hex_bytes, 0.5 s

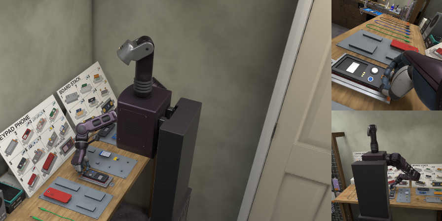R -262 1202 1329, 38 91 -18, -41 -1 -91, 0, tips 15 29 91, 16 46 92, 6 37 58, -8 35 52, -18 34 47. Base. Camera 2077, 5 53 85, 100 -9 0

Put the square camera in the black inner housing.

800807800800800800E657FC79081A7FA864812800800800800800800800800800800800800
